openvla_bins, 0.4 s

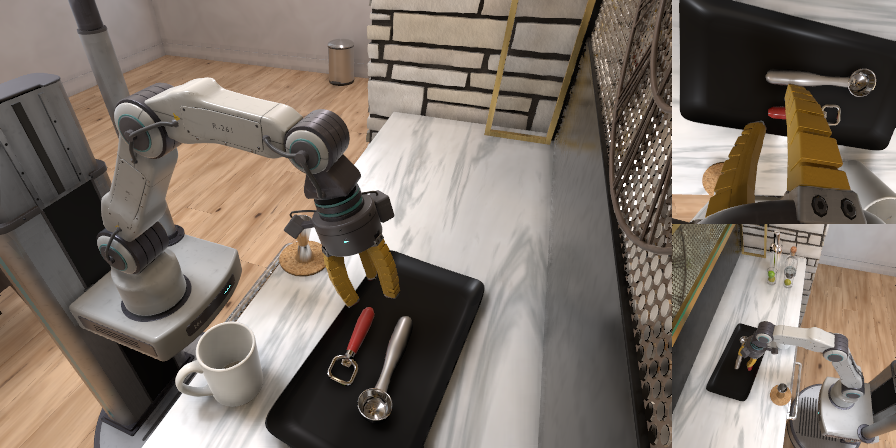R 54 98 640, 31 82 48, -8 53 -85, 48. Camera 1489, -3 -78 -62

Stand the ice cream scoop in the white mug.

151 157 126 118 104 114 118
